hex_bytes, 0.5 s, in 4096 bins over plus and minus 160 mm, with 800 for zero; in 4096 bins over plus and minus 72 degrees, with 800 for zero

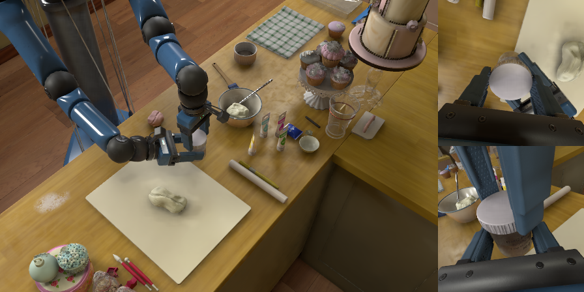R -61 983 766, 92 29 27, 28 0 -96, 57. L -60 938 765, 1 100 0, -60 0 -80, 64. Camera 1995, 0 79 62, 100 -1 0

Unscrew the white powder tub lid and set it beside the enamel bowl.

8008008008008008007E88027FF7F580480017F6BF
